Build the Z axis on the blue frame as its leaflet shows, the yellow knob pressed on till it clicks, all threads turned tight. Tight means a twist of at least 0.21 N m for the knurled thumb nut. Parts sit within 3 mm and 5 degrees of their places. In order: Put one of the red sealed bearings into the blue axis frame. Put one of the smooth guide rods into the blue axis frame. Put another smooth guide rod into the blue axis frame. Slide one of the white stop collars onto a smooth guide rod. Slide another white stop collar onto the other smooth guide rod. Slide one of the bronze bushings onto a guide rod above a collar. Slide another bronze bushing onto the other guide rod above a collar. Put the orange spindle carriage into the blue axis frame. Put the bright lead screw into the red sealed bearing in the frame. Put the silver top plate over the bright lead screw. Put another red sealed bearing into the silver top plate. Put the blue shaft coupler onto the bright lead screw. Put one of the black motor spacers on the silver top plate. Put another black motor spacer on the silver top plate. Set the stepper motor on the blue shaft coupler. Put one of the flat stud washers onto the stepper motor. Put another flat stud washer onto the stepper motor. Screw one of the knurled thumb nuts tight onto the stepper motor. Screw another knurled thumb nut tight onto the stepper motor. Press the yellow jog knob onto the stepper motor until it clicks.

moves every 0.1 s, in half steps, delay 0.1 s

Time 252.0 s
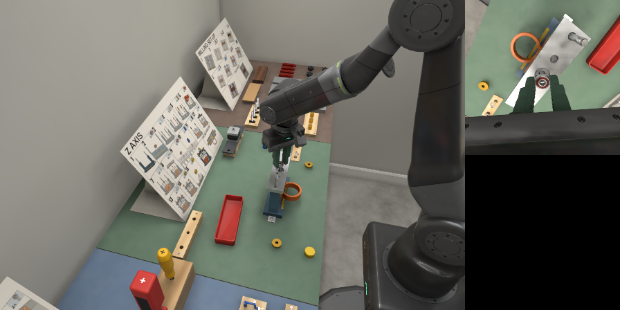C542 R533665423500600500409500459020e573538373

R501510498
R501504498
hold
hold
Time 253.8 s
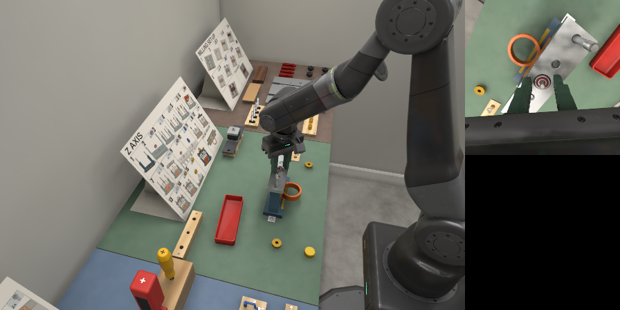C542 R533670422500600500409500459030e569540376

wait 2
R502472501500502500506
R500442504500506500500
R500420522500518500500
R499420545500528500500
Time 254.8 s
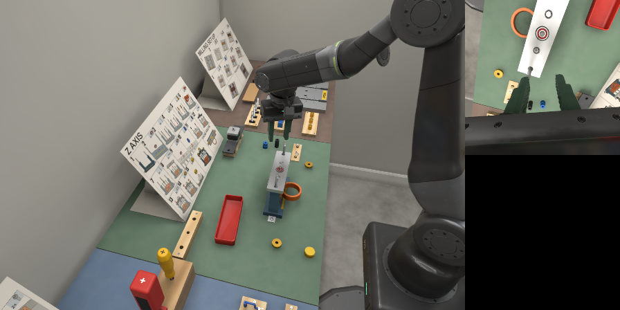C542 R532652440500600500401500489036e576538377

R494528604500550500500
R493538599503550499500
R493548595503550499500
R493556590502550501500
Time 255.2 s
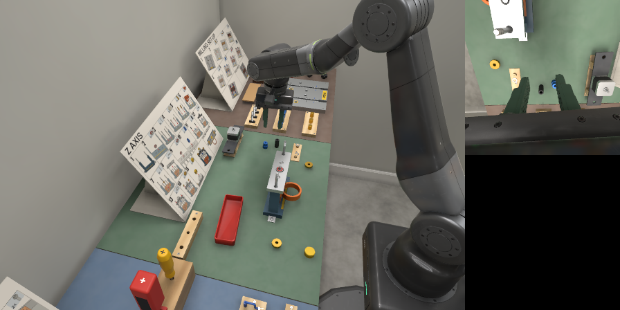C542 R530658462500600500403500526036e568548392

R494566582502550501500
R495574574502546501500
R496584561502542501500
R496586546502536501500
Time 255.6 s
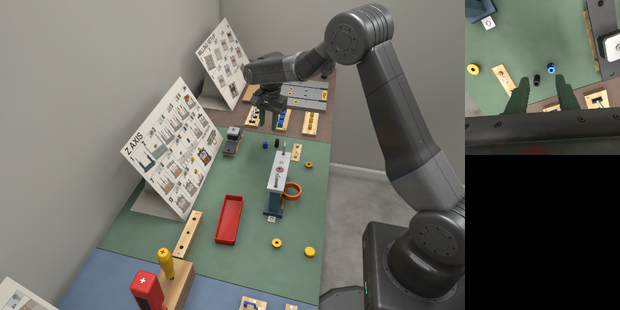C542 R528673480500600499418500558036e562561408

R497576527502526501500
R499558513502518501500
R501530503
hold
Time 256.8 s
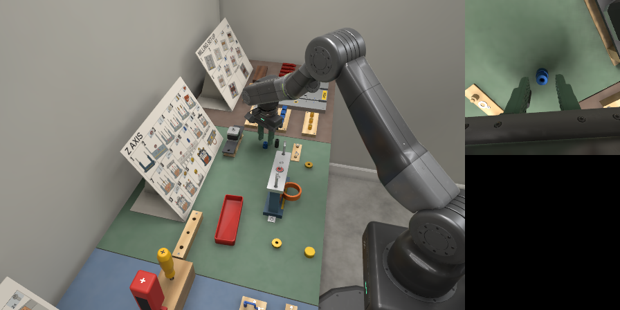C542 R528696486500600499430501572036e556577420

R502524496
R501510498
R501502498
hold
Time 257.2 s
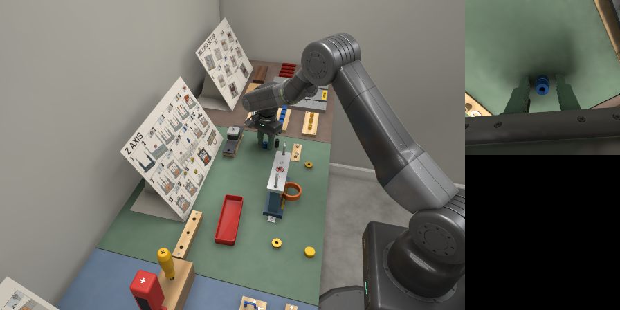C542 R528701485500600500430500572036e555581421

hold
R501498498502500501464
hold
R501498498500500500500
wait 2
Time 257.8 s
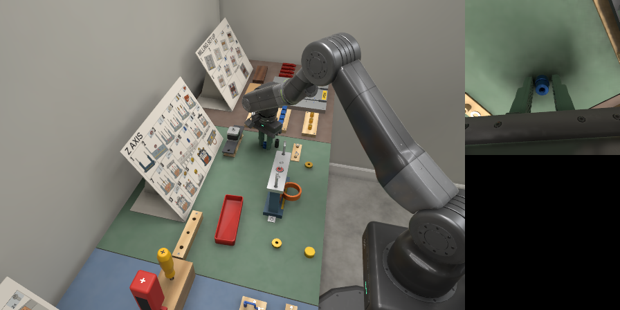C542 R528701486500600500430500572019e555581421

hold
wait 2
R500476496
R498450490
R484430472
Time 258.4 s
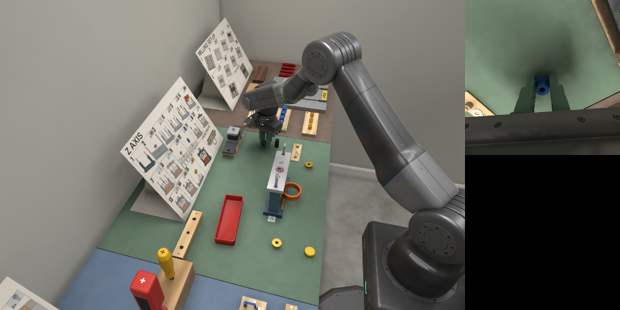C542 R528698485500600500430500572019e555580421

R472424452
R466426436
R468430426
R474436418
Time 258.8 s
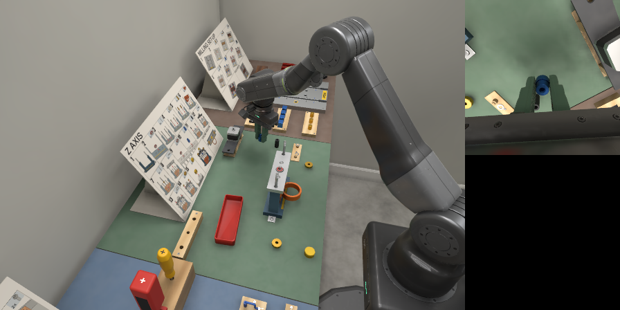C542 R522683475500600500430500572019e556569411

R481440412
R491444407
R498448406
R510452404
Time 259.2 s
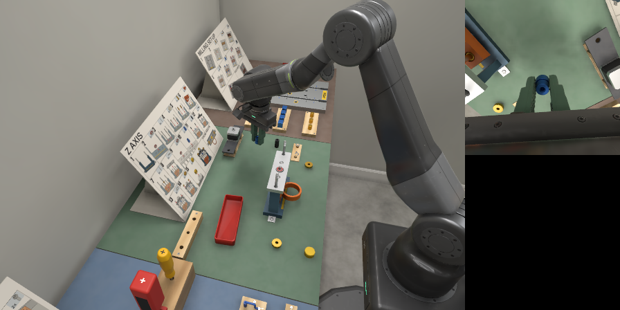C542 R518671456500600500430500572018e558556397

R519454404
R530460406
R540466408
R551478413
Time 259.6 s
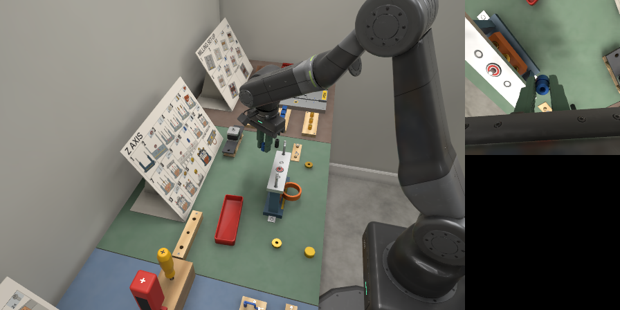C542 R523662436500600500430500572018e565545382

R556488424
R543508449
R524520473
R508518490
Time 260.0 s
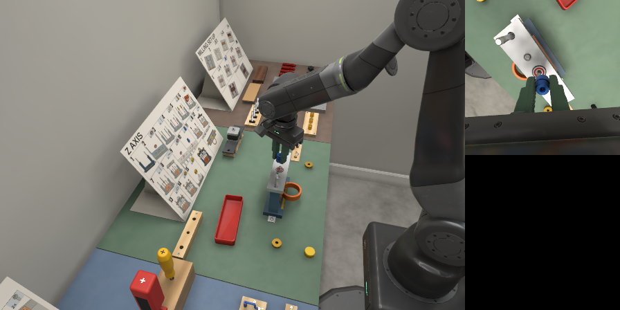C542 R532661423500600500430500572018e574538372

hold
hold
hold
R501504498
R501510498
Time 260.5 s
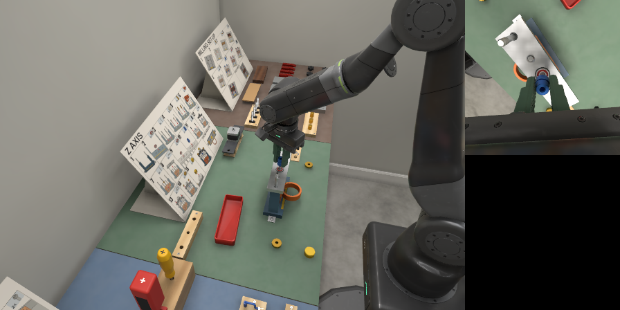C542 R533663422500600500430500572018e574538373

R501516498
R503520499
R503520499
R501514498
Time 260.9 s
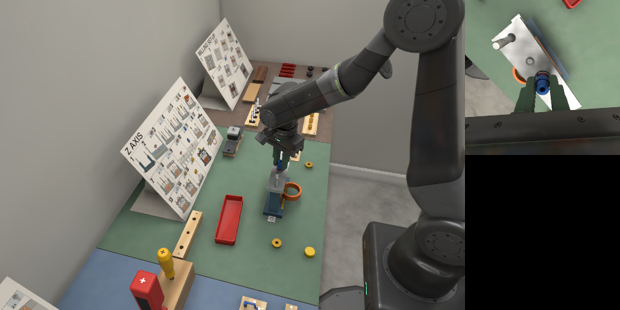C542 R533667422500600500430500572018e572539374

R501508498
hold
hold
R501500498500500500510
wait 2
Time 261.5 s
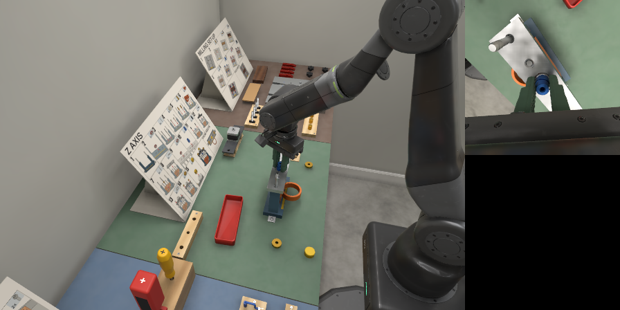C542 R533668422500600500430500572018e570540375

hold
R503500499
hold
hold
hold
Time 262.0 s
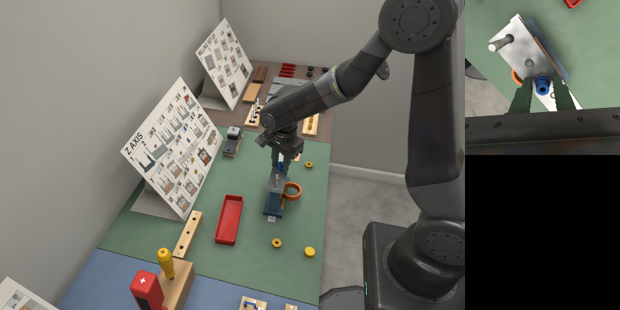C542 R533669422500600500430500572028e570540375

R501470498500500500504
R501440503
R505426524
R507430551
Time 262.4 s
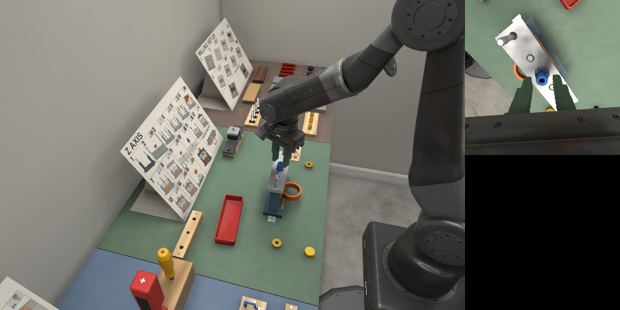C542 R533661423500600500430500572028e574538373

R508446579
R509464597
R512484607
R513498609
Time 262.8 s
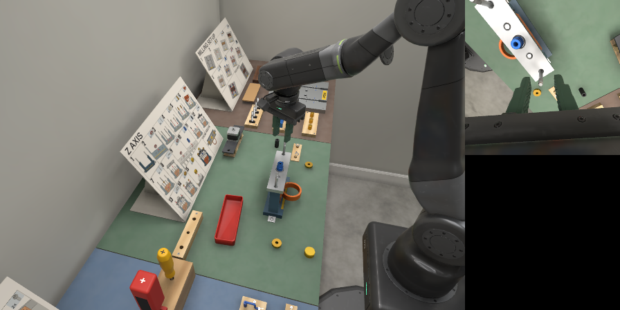C542 R535651441500600499430500572032e577538377

R513512609
R512524607
R510538600
R511550593
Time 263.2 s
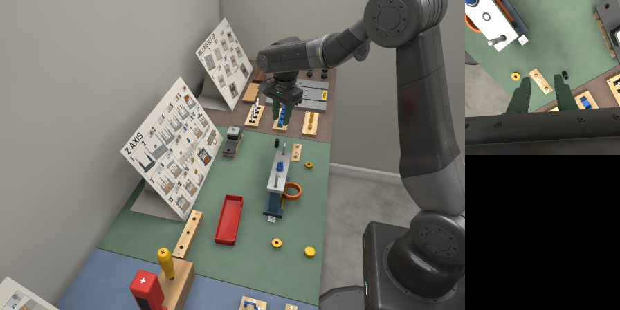C542 R537654464500600499430501572032e573546392

R510564584
R509578573
R506590554
R504594538
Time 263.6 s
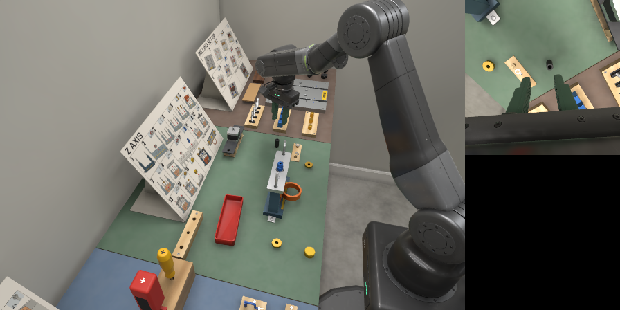C542 R539669482500600499430501572032e568558408

R504582521
R503562508
R501532498
hold
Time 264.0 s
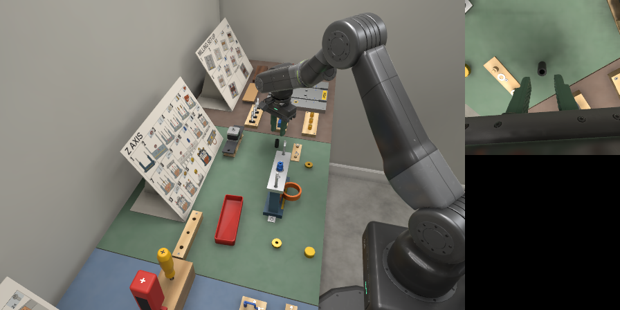C542 R539685486500600499430501572032e564569417

hold
R501498498
R501502498
R503514499
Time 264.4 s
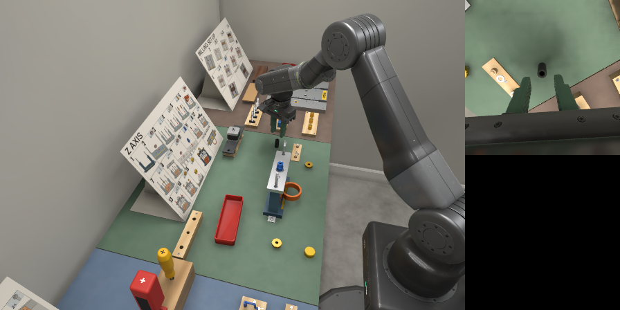C542 R539686486500600500430500572032e564569418

R503528497
R502540496
R501544498
R501536498
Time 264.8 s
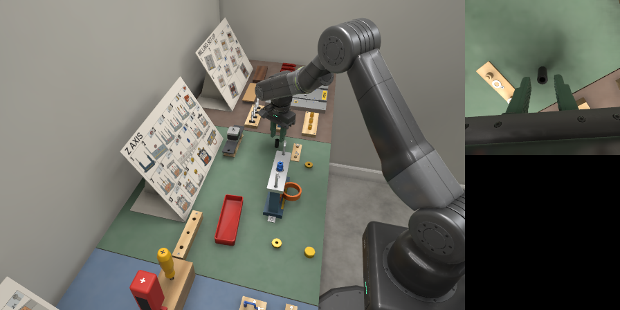C542 R539693486500600500430500572032e563572420

R501524498
hold
R501502498
hold
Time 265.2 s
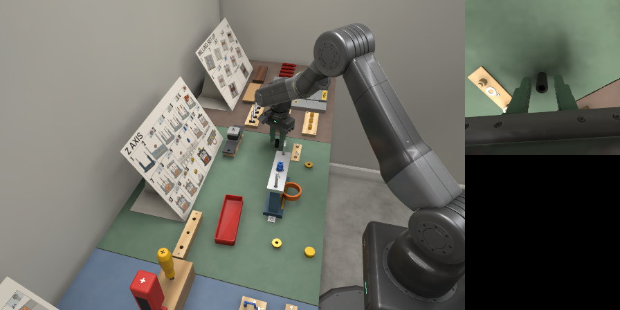C542 R539697486500600500430500572032e561576422

hold
R503498497500500500468
hold
hold
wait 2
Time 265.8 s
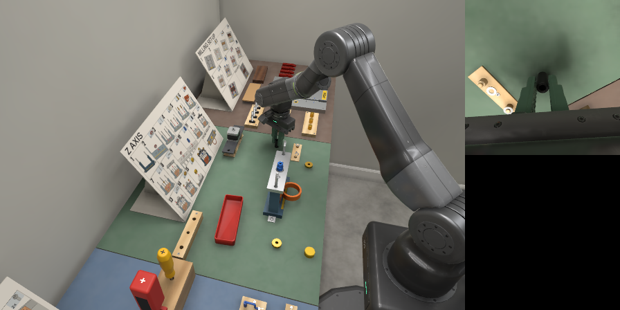C542 R540697486500600500430500572015e561575422

hold
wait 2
R499474497
R500448494
R500424478
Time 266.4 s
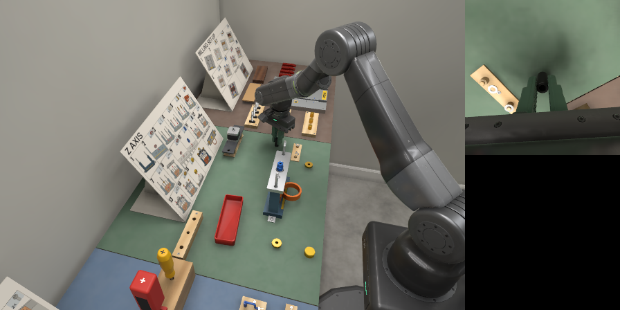C542 R539694486500600500430500572015e562575421

R501412461
R498408447
R499412439
R500416433
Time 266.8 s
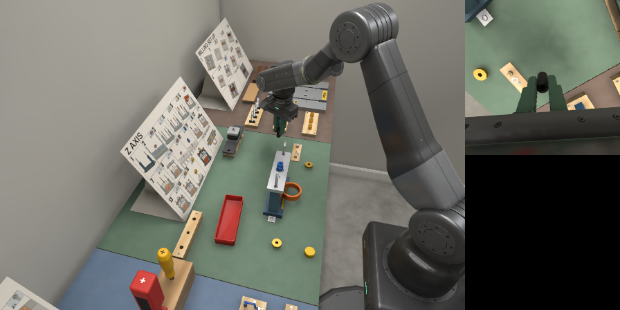C542 R539676478500600500430500572015e565562411

R500420428
R499424426
R498428421
R500432418
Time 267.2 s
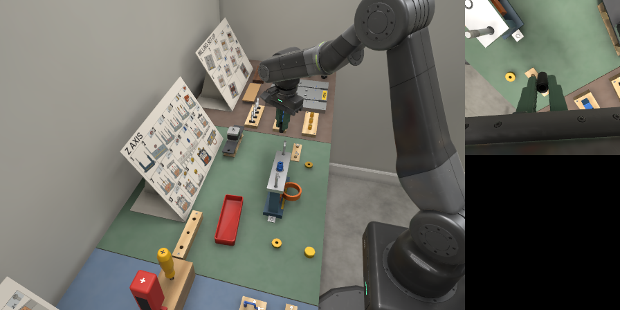C542 R539660463500600500430500572015e571549396

R501436416
R498446417
R497462423
R499490445
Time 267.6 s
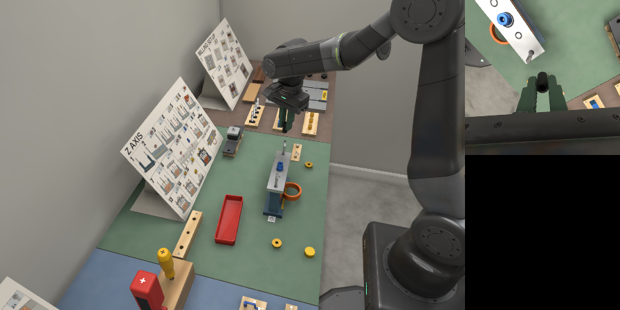C542 R538648445500600500430500572015e578539381

R502514470
R500516489
hold
hold
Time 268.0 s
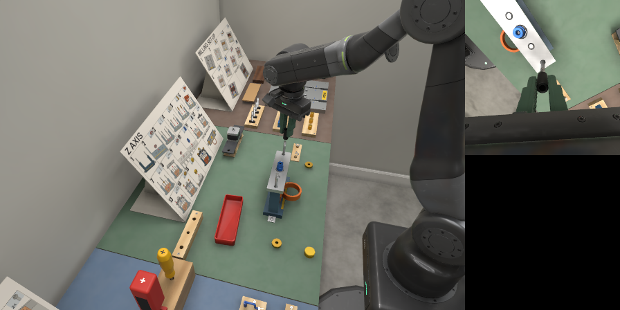C542 R538649440500600500430500572015e579537376

hold
R501504498
R501508498
R501512498
R501514498
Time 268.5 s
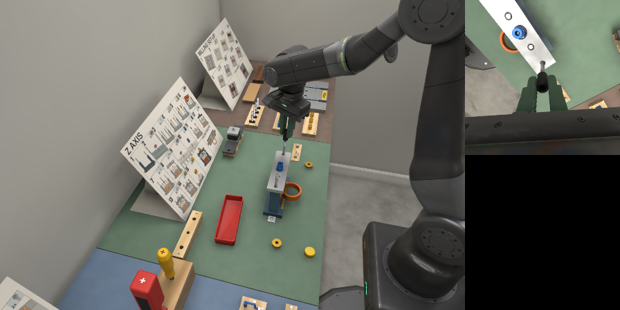C542 R538650440500600500430500572015e579537377

R501512498
R503508497
R503504497
R501502498
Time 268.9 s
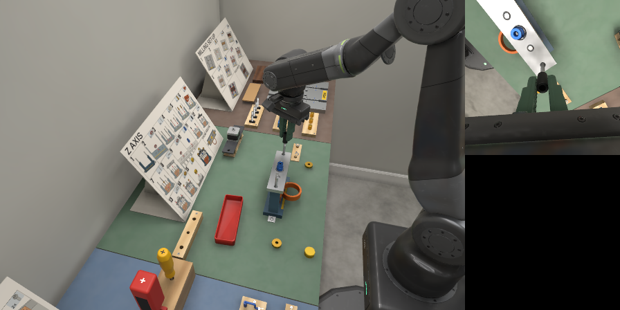C542 R538653440500600500430500572015e578538378

hold
hold
R501518498
R501540498
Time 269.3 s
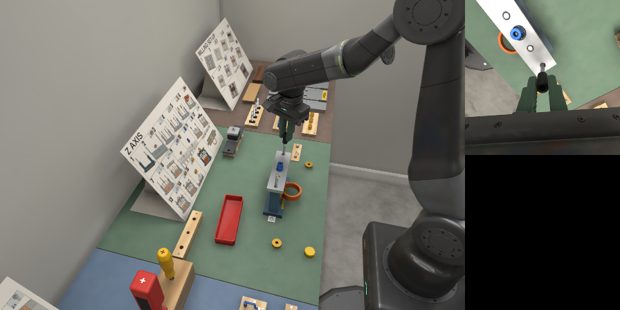C542 R538653440500600500430500572015e578538378

R501558498
R501560498
R503538499
hold
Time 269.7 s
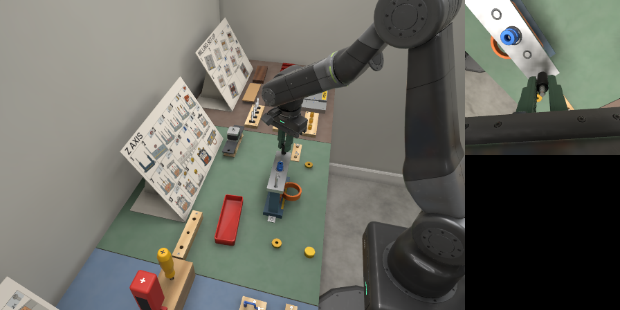C542 R538665440500600499430501572015e573542383

R501500498
hold
hold
R502500496500500500510
R502500496500500500509
